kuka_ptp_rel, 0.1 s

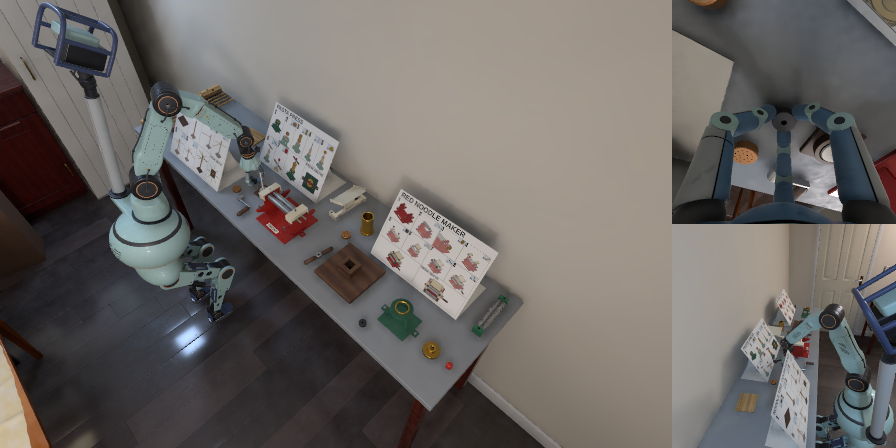R joints 20 15 116 5 39 66, 376 -146 18, 0 -1 -100, -1 -100 1, 23, tips 0 -19 146, 17 10 146, -18 10 146. Torso joints 196. Base. Camera -338 -1483 1396, 44 48 -76, 72 -69 -2

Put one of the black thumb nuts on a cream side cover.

PTP_REL {A1 0.03, A2 -0.43, A3 -0.15, A4 -0.05, A5 0.57, A6 0.04}
GRIP(8.0)
